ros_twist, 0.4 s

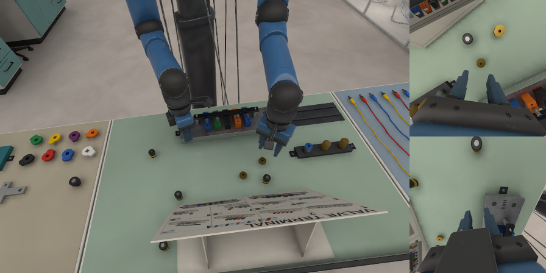R 359 -214 89, 0 1 -100, -100 0 0, 30. L 515 23 73, 1 0 -100, -84 -54 -1, 42. Base. Camera 807 -270 659, -58 16 -80, 35 93 -7

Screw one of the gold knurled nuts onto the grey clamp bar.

right_twist: {linear: {x: 0.001, y: -0.003, z: -0.003}, angular: {x: 0.00, y: 0.00, z: 0.00}}
right_gripper: {position: 0.030}
left_twist: {linear: {x: 0.013, y: -0.031, z: -0.061}, angular: {x: 0.01, y: 0.04, z: 0.08}}
left_gripper: {position: 0.042}
cmd_vel: {linear: {x: 0.000, y: 0.000}, angular: {z: 0.000}}
